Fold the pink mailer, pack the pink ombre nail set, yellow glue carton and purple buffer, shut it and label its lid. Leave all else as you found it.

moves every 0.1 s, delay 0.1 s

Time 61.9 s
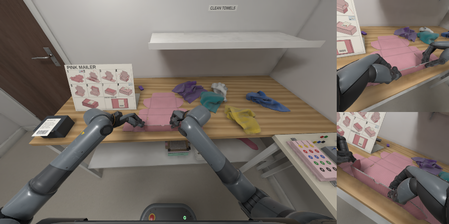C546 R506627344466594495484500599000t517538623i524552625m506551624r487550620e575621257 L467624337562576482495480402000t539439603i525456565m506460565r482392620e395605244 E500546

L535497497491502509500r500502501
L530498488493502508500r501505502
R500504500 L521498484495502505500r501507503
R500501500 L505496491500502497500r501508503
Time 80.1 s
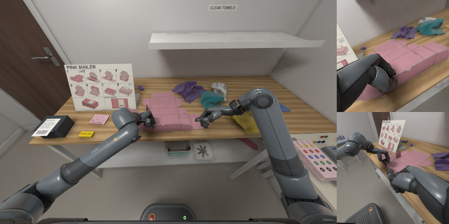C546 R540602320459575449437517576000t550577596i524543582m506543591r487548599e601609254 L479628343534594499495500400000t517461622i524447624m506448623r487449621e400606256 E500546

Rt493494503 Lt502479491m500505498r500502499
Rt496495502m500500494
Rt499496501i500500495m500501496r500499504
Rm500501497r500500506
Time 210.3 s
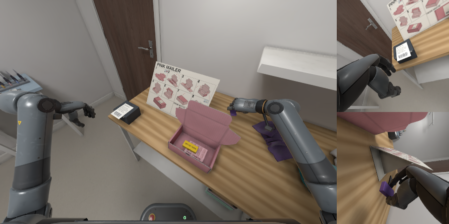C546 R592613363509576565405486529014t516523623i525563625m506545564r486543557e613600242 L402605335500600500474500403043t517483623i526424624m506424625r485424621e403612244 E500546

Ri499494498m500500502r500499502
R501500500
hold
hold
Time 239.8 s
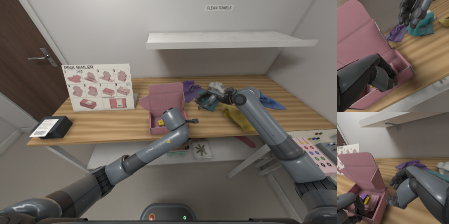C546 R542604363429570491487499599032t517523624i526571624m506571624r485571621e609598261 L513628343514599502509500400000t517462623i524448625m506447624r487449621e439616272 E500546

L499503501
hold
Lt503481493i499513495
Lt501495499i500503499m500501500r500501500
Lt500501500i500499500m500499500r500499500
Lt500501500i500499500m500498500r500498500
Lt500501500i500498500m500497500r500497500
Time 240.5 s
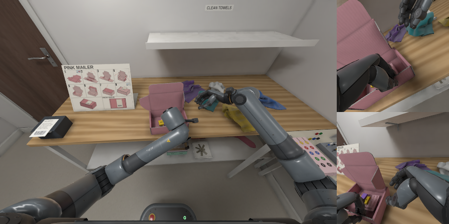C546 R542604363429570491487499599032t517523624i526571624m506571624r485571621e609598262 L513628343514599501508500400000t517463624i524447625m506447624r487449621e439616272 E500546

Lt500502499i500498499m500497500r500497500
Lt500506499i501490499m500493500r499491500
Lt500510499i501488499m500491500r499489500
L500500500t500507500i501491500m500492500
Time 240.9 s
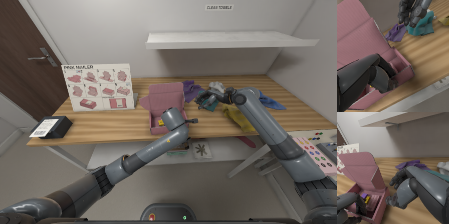C546 R542604363429570491487499599032t517523624i526571624m506571624r485571621e609598261 L513628343514599501508500400006t517466623i524444625m506443624r487444621e439616271 E500546

Lt500502500r500495500
Lt500499501
hold
hold
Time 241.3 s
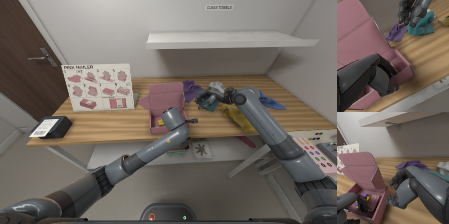C546 R542604363429570491487499599032t517523624i526571624m506571624r485571621e609597261 L513628343514599501508500400021t517472623i525435625m506435624r486435621e439616271 E500546

hold
R496500497501500496500t500501500m500499500r500499500 L500485500t500501500i500499500m500499500r500499500e499495509
R493500493501500492500i500501500m500500501r500497500e505493500 L498471499t500507500i501493500m500493500r499493500e498491515
R490500491501500490500t500509499i500497500m500498500 L488466498500501497500t500512500i501488500m500488500r499489500
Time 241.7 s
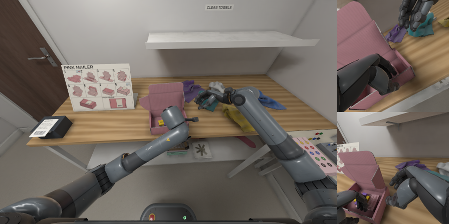C546 R541604362432573491487499599031t517523624i526571624m506571624r485571621e609597261 L513624343514599501508500400021t517472624i525434625m506435624r486434621e439615273 E500546

R488500490501500489500t500502500i500499500m500498500r500499500 L475471497500501494500t500513500i501487500m500487500r499489500
R487501489502500488500t500504499i500498500m500497499 L459481495500501490500r499491500
R486501489502500488500t501512497i500494499m500495499 L448492493499501487500
R483503486501499488500t500501500i500500501m500499500 L443497493499502486500
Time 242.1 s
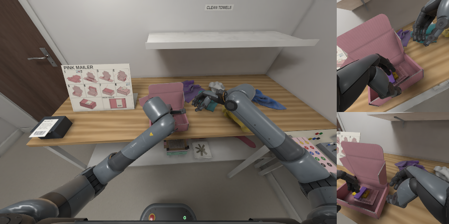C546 R537605358445583493487499599024t517528623i526569624m506569624r485569621e611594262 L501614341525597501507499400048t517485624i526421625m506421624r485421621e432615271 E500546

R481505483501499488500t500505499i500497500m500498500r500499500 L442497493500502485500
R479508480501500492500t499491502i500502501m500501501 L443497493500502485500
R477510478501500496500m500501500 L443497493499501486500
R475511478i500501500 L443498499499501485500
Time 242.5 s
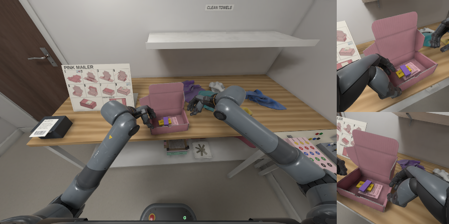C546 R529608350457590495486499599021t517530623i525567625m506567625r486568621e610594264 L477612338546589499503497400049t517486624i527420625m506420624r484420621e419619251 E500546

R473511481500500499500 L445498507499502483500
R470511486500500496500 L451499520499502482500
R467510490500499494500 L458500533499502482500
R466508493500499491500 L471500544500502483500
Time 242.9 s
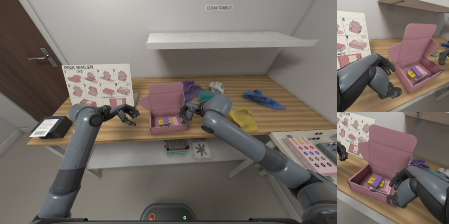C546 R517613343461592495486499599026t516526624i525568625m506568624r486568621e606599265 L456611343567574496499496400050t517486624i527420625m506420624r484420621e414619242 E500546

R465507495501500490500 L481500551500501484500
R465506497502500489500 L489500553499501486500
R465507497501500489500 L495501553499501487500
R469510498501500490500 L502501551500501488500
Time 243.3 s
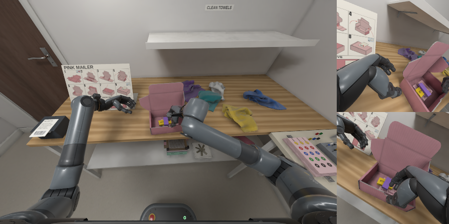C546 R502616340476597497486500599026t516525624i525568625m506568624r486568621e595601276 L448610365582557493495496400050t517486624i527420625m506420624r484420621e414615257 E500546

R475513498501500491500 L510502545500501491500
R486516498 L520503532500500495500
R494518499 L529503521500500498500
R500518499500499500500e502502497 L532502513
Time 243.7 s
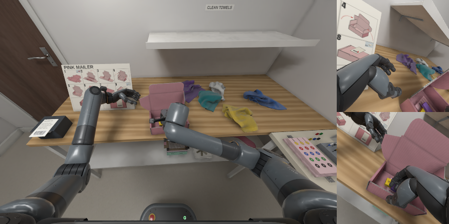C546 R494622340486599498486500599026t516525624i525568625m506568624r486568621e585601283 L453611382588546492493496400050t517486624i527420625m506420624r484420621e419609273 E500546

R501516499 L529502509
R500509500 L517502505500499500500
hold
hold
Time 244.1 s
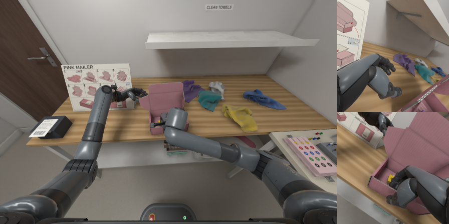C546 R494627340486599498485500599026t516525624i525568625m506568624r486568621e585602282 L462611385588546493494496400050t517486624i527420625m506420624r484420621e424609277 E500546

R500500500
Rt500504500i500498500m500498500r500498500
Rt500506500i500495500m500496500r500496500
Rt500506500m500496500r500496500
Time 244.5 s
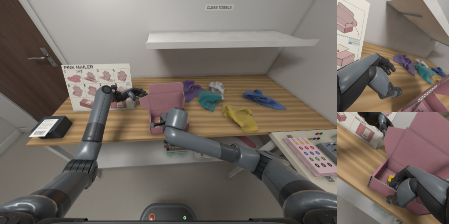C546 R494627340486599498485500599023t516527624i525567625m506567624r486567621e586602282 L462611385588546493494496400050t517486624i527420625m506420624r484420621e424609277 E500546

Rt500505500i500495500m500496500r500496500
Rt500505500i500495500m500496500r500496500
Rt500505500i500495500m500496500r500496500
Rt500505500i500495500m500495500r500495500
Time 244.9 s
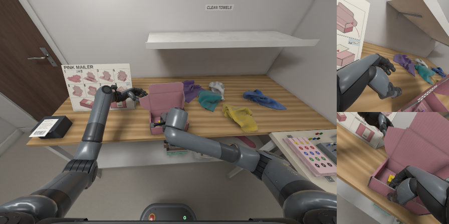C546 R494627340486599498485500599011t516534624i525560625m506562624r486562621e586602282 L462611385588546493494496400050t517486624i527420625m506420624r484420621e424609277 E500546

Rt500505500i500495500m500495500r500495500
Rt500505500i500495500m500495500r500495500
Rt500505500i499494500m500495500r500495500
Rt500500499i500499500m500495500r500495500
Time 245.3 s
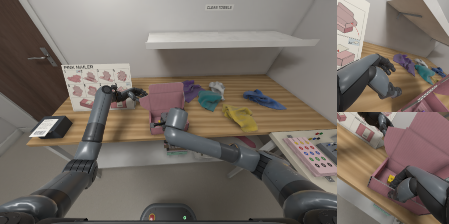C546 R494627340486599498485500599001t516539624i524556625m506556625r487556621e586602282 L462611385588546493494496400050t517486624i527420625m506420624r484420621e424609277 E500546

Rt501507497i500496498m500499499r500499500
Rt503519493i499491496m500497498r500497499
Rt504529488i499486494m500495497r500496498
Rt504529486i499485493m500493496
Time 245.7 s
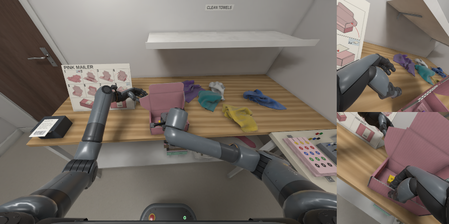C546 R494627340486599498485500599000t517540624i524554625m506555624r487554621e586602282 L462611385588546493494496400050t517486624i527420625m506420624r484420621e424609277 E500546

R500502500t504528487i499483493
R500505500
hold
hold
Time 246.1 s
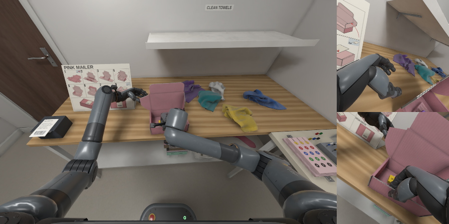C546 R493628340486599498485500599000t516541623i524554625m506554624r487554621e586602282 L462611385588546493494497400050t517486624i527420625m506420624r484420621e424609277 E500546

hold
L500499491506500501500
L501496481513501502500
L500495475516501502500
L500495473517500502500
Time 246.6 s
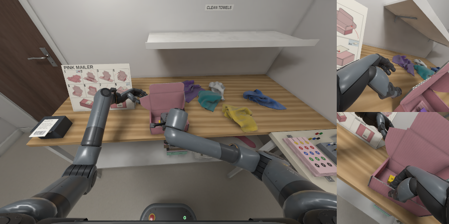C546 R493627340486599498485500599000t516541623i524554625m506554624r487554621e586602282 L462611381588548497493506400050t517486624i527420625m506420624r484420621e424612272 E500546

L503499472516500502500
L506502473514501502500
L511504477507501501500t499504500
L516504482498501499500t499506500
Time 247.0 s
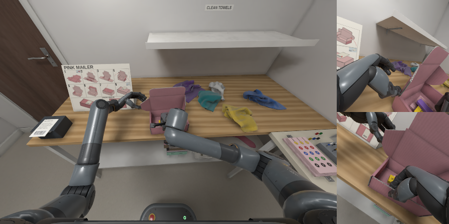C546 R493628340486599498485500599000t516541623i524554625m506554624r487554621e586602282 L463610370586551509492529405046t517482624i527420625m506420624r484420621e425620258 E500546

L520501492490500498500t500507500
L522498502484500498500t500507500
R500505500 L524495509483501498500t501505500
L524494514486500498500
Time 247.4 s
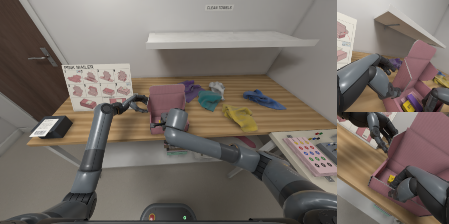C546 R494628340486599498485500599000t516541623i524554625m506554624r487554621e586602282 L471610366587550503493518402051t516487623i527420625m506420624r484420621e427621256 E500546

L523495517489500498500t502501500
L522496517492500499500t503499500
L513498511t503497500
hold
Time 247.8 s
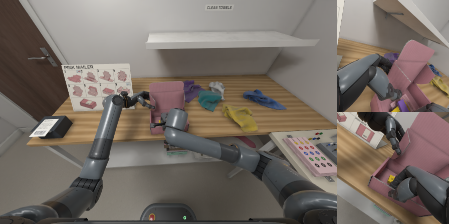C546 R494628340486599498485499599000t516541623i524554625m506554624r487554621e586602282 L481608372588547494492501400054t515491623i527420625m506420624r484420621e430617266 E500546

Lt502496500
Lt502496501
Lt502495501
hold
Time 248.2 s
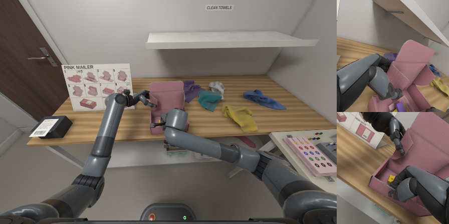C546 R494628340486599498485499599000t516541623i524554625m506554624r487554621e586602282 L482608372588547494492501400052t517489623i527420625m506420624r484420621e431617267 E500546

Lt501496500
hold
Lt500498500i500502500m500501500r500502500
L501497501t500500499i500505500m500504500r500505500
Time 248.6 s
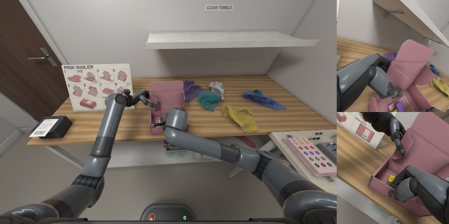C546 R494628340486599498485499599000t516541623i524554625m506554624r487554621e586602282 L482608372588547494493501400050t517486624i527420625m506420624r484420621e431617267 E500546

L502494500499499500500
L502491500i500505500m500504500r500505500
L502490499500499500500i500505500m500504500r501506500
Ri499483492m500494498r500495498 L502489499500498500500i500505500m500504500r501506500
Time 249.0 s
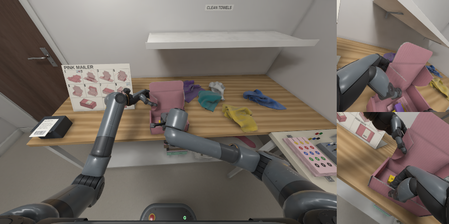C546 R494628340486599498485499599000t516541623i524554625m506554624r487554621e586602282 L482605372588547494493500400047t517488623i526425625m506424624r485425621e431617267 E500546

L503490499i500505500m500504500r501506500
L503492500500499500500i500505500m500504500r501506500
L502494501i500505500m500504500r501506499
L501496501i500505500m500504500r501506499
